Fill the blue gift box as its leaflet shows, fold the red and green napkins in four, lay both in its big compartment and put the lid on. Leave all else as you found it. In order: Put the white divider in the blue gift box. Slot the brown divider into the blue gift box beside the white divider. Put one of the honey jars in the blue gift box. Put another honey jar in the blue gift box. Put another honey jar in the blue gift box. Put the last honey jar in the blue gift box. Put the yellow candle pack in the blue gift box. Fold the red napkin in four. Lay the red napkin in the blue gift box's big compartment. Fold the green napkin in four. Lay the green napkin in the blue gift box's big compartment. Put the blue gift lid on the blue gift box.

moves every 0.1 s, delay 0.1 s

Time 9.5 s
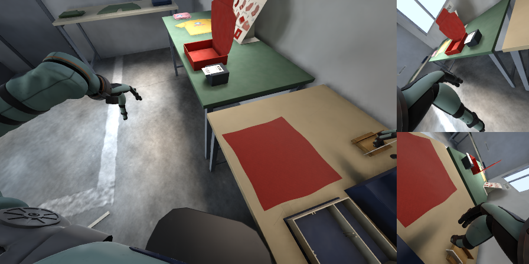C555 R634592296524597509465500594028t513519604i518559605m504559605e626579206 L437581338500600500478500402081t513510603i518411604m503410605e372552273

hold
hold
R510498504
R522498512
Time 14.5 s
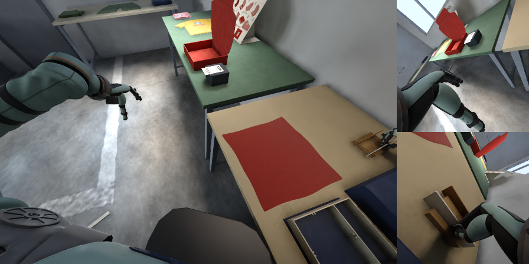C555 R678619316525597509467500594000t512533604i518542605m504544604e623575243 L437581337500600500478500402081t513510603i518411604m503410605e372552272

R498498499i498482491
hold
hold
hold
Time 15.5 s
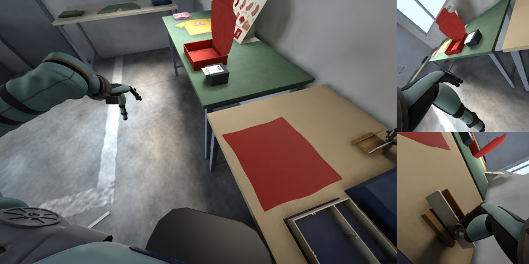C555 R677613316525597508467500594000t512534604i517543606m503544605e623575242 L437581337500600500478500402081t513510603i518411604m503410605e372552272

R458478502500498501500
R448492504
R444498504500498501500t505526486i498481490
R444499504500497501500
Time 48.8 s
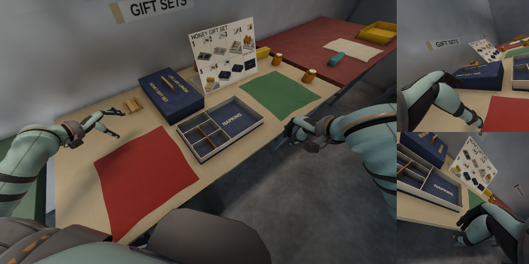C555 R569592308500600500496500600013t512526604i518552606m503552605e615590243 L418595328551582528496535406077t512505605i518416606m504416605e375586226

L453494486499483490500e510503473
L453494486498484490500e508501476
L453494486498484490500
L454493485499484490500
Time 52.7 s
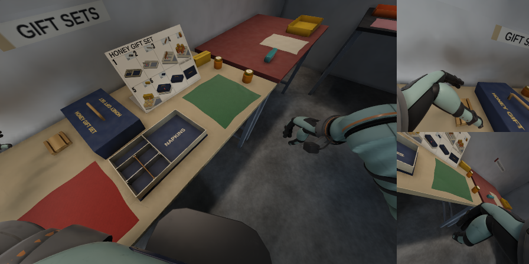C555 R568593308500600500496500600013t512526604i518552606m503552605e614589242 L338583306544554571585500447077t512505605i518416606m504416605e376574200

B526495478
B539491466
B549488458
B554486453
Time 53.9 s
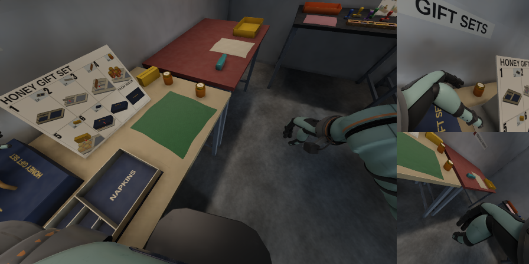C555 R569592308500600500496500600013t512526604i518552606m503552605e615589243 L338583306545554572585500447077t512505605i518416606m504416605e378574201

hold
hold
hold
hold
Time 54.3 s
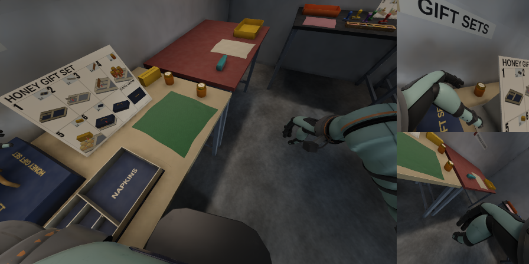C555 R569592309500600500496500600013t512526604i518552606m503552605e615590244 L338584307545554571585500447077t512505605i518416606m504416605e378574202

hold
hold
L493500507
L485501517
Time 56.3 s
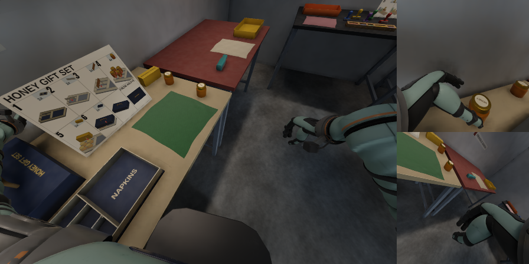C555 R569592308500600500496500600013t512526604i518552606m503552605e615590243 L326604355546556569584500445077t512505605i518416606m504416605e373580256

L501498498
hold
hold
hold
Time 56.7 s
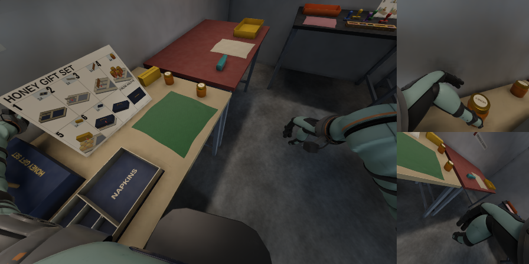C555 R569592308500600500496500600013t512526604i518552606m503552605e616590243 L327604356546556569584500445077t512505605i518416606m504416605e374581257

L504502506t500496499i500503499m500506500
L508507512t500490499i500509499m500512500
L510509515t500489499i500510499m500512500
L510510516t500489500i500511500m500512500
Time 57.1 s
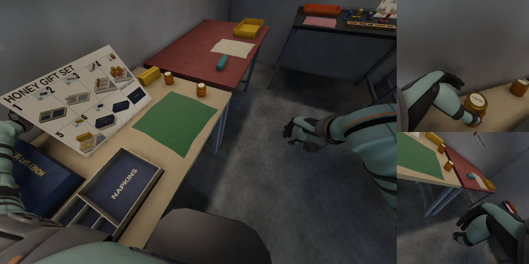C555 R569592308500600500496500600013t512526604i518552606m503552605e615590243 L329608361546556569584500445059t513497604i518424605m504426605e376582261

L509509515t500490500i500511500m500505500
L508507513t500495500i500506500m500505500
L505503507t500501500i500505500m500504500
L503501501t500491500i500505500
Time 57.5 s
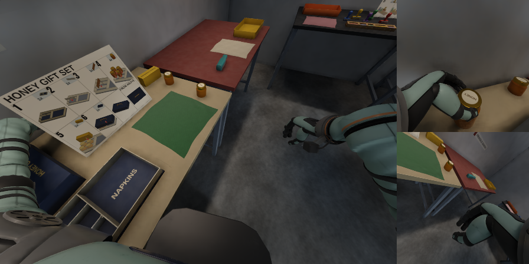C555 R569592308500600500496500600013t512526604i518552606m503552605e615590243 L332611366546556570584500445047t513491604i518432605m504433605e378583267

L501500499499500500500t501479497i499512498m500505499
Lt501469493i499517497m500507498
Lt501471493i499518497m500508498
Lt501470493i499519496m500510498
Lt501473493m500509498
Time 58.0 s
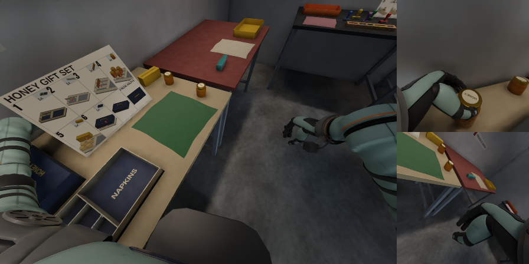C555 R569592308500600500496500600013t512526604i518552606m503552605e615590244 L332611367546556569584500445043t513489604i518433605m504434605e378583267

Lt501476495i500516497m500508499
Lt501479496i500514498m500507499
Lt500482497i500512498m500506499
Lt500485498i499510499m500505499
Lt500487498i499509499m500504499
Lt500488498i499508499
Lt500486498i499509499
Lt500480497i499512498m500506499
Lt500477496i500514498m500507499
Lt501476496i500515498
hold
Lt500478496i499514498
Lt500480497i499513498
Lt500481497i499512498m500506499
L500498499t500482497
Lm500505499
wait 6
Lt501483498i499511499
L501499499t500492500i500505500m500502500
L501500499t500501500i501500500m500499500
L502501500i500499500
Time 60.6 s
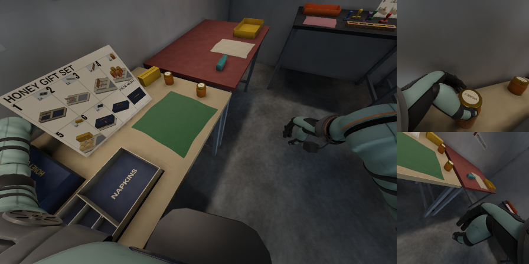C555 R569592308500600500496500600013t512526604i518552606m503552605e615590243 L332611366546556569584500445045t513490605i518433606m503434605e378583267

L503501501t500501500i500498500m500498500
L503501502t499502500i499498500m500498500
L504500503t499503500i500497500m500497500
Lt500504500i500497500m500496500
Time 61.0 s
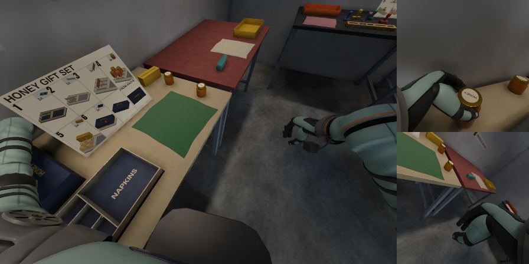C555 R569592308500600500496500600013t512526604i518552606m503552605e615590243 L333612367546556569584500445050t513493605i518430605m504431605e378583267

Lt500502500i500498500
L501498499m500497500
Lm500499500
Lt500499500
Lm500501500
Lt500498500
L500497498
hold
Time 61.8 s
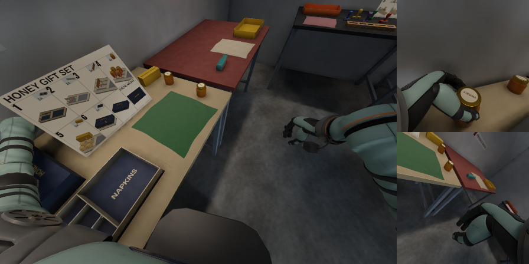C555 R569592308500600500496500600013t512526604i518552606m503552605e615590243 L333613368546556569584500445054t513495605i518428605m504428605e379583267

L501497499
hold
hold
Lt500495500i500505500m500505500
hold
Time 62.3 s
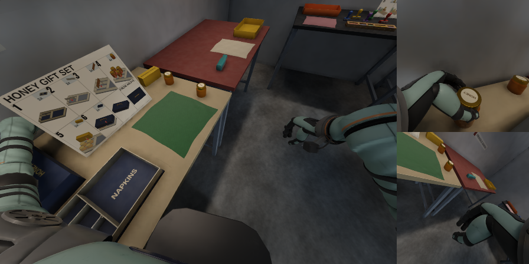C555 R569592308500600500496500600013t512526604i518552606m503552605e615590243 L333612368546556569584500445053t513494605i518428605m504428605e379583267

Lt500499500m500505500
Li499500500m500501500
Lt501489499i499507499m500503499
Lt501477497i499514498m500507499
Lt502469494i500518497m500509498
Lm500509498
Lt502470493i500520496m500511498
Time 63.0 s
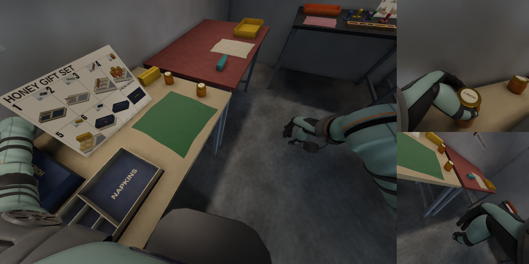C555 R569592308500600500496500600013t512526604i518552606m503552605e615590243 L333612368546556569584500445045t513490605i518433605m504432605e379583267

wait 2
Li499519496
Lt502472493m500510498
Lt502474494i499517497
Lt502475495i499516497m500509498
Lt502477496i499515498
Lt502478496m500508498
L499494496i500514498m500507499
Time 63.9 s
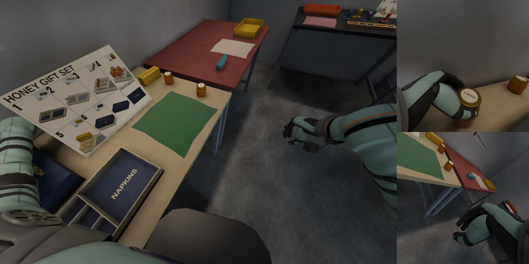C555 R569592308500600500496500600013t512526604i518552606m503552605e615590243 L333612368546556569584500445045t513490604i517433605m504432605e379583267

L497486491t501479497
L493479484
L488476475
L485475469t502477496i500515497m500508498
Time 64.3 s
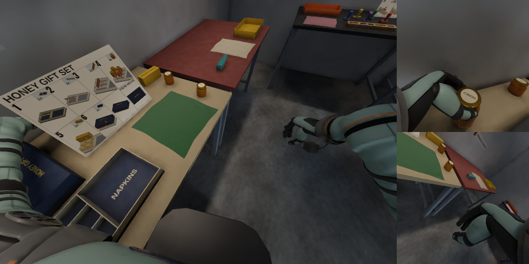C555 R569592308500600500496500600013t512526604i518552606m503552605e616590243 L330607362545556569584500445046t512491605i518433606m504432605e376582262

L484476467t503476495i500516497
L483476465t503474495i499517497m500509498
L483476463
L483477461t503473494
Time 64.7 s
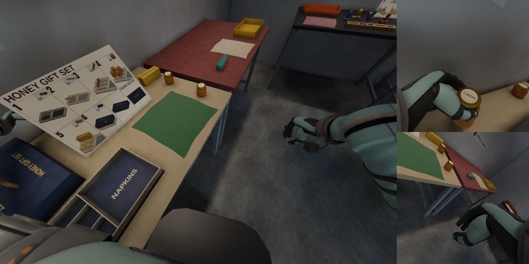C555 R569592308500600500496500600013t512526604i518552606m503552605e616590243 L323597348545556569584500445045t512490605i517433605m504432605e371578251

L482478459
L485478458
L491478456501502500500
L503481456501505500500t503475495
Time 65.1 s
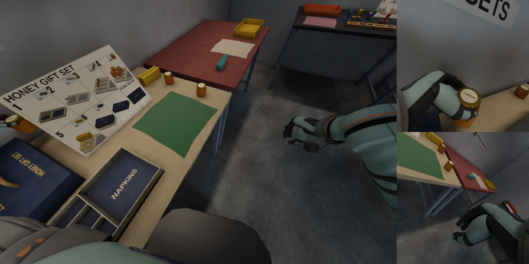C555 R569592308500600500496500600013t512526604i518552606m503552605e616590243 L316589331546556569583500445045t512490604i517433606m504432605e369574239

L519485457500508500500
L532489460500510500500t503477496i500516497m500508498
L539492463500512499500i500515497
L541494465501513499500t503478496
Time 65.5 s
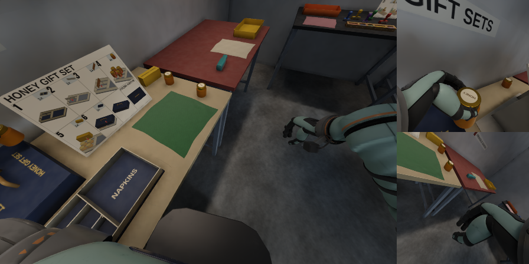C555 R569592308500600500496500600013t512526604i518552606m503552605e616590243 L325583313553557563576500435045t512490605i517433606m503432605e371574222

L542494466501513499500
L543494466500513499500
L544494467500513500500
L545495471500514500500t502476496
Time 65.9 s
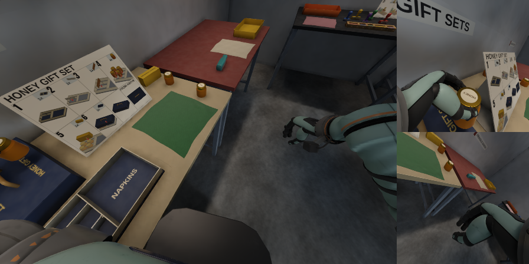C555 R569592308500600500496500600013t512526604i518552606m503552605e616590244 L344581298564557552563500422045t513490605i517433605m503432605e377577206

L548496477500515499500
L551496483501517499500
L552496489501518499500
L553497497500518499500
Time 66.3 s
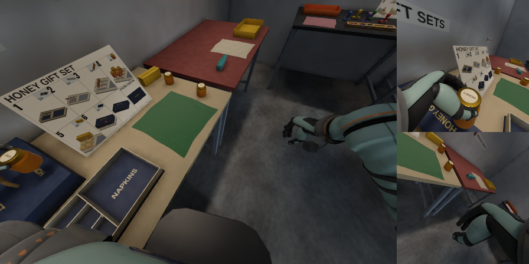C555 R569592309500600500496500600013t512526604i518552606m503552605e615590244 L368580289575557534541501409045t513491605i517433605m503432605e384577195

L554498504500518499500t502475495i500516497
L554498510500518499500
L553498515500518499500
L551499519500518499500t502474495i500517497m500509499e488508524
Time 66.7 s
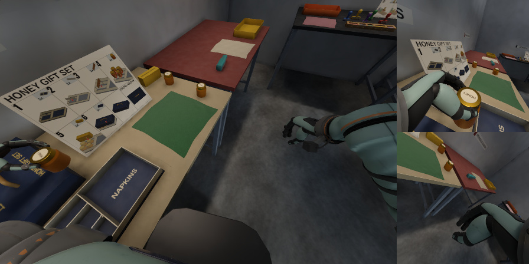C555 R569592309500600500496500600013t512526604i518552606m503552605e615590244 L389580291581557516519500402045t513490605i517433605m503432605e383578196

L551499521501518499500e486508531
L551499522501518499500e484504535
L551499522500517500500m500509498e484503539
L552499521500517500500
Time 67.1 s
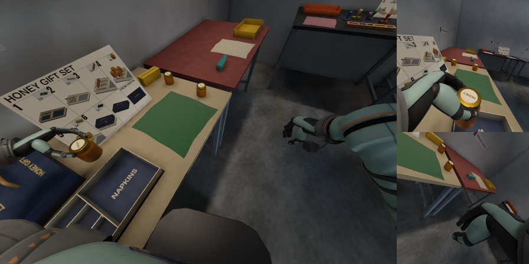C555 R569592308500600500496500600013t512526604i518552606m503552605e615590244 L411581300582556493492500400045t512490605i517433605m503433606e377579208

L552498521501517499500
L551499522501517500500t502475495i500516497m500508498
L552499522501517500500
L552498522500516500500
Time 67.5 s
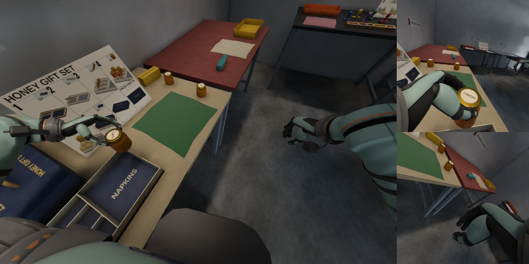C555 R569592308500600500496500600013t512526604i518552606m503552605e615590243 L433581309578556472466500406045t512490605i517433605m503432605e371579229

L552498522500516500500
L552498521501517500500e511500567
L551498521501516499500
L545498519501514500500
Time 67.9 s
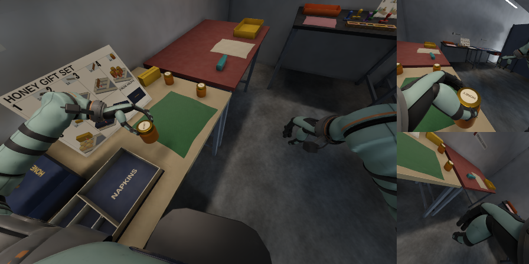C555 R569592308500600500496500600013t512526604i518552606m503552605e615590243 L455582317568556453443499418045t512490605i517433605m503432605e372578256

L536498514501511500500
L523497508501507500500
L510497503
hold
